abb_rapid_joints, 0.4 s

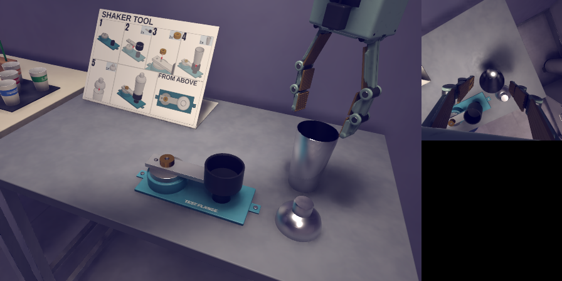R joints 54 50 66 0 64 160, 593 -783 191, -1 1 -100, -56 -83 -1, 108. Torso joints 152. Camera 21 -746 467, 78 27 -56, 36 -93 5
MoveAbsJ [54.3,50.3,66.4,0.2,64.1,159.9], vmax, fine, tool0;
g_MoveTo 107.8;
Set_torso [152.0];

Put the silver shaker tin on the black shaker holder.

MoveAbsJ [54.3,50.2,67.7,0.0,61.9,160.0], vmax, fine, tool0;
